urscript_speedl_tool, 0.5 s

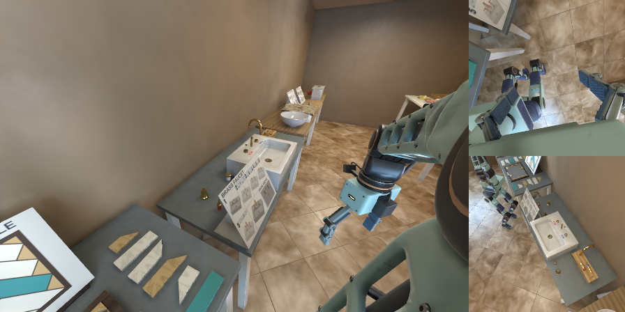R 311 428 299, 0 100 0, 96 0 28, 138. Base. Camera 764, 0 51 86, 100 0 0

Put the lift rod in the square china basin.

speedl(in_tool([0.000, 0.000, 0.000, 0.00, 0.00, 0.00]), a=5)
rq_move(0)
set_base([0.014, -0.065, 0.121])
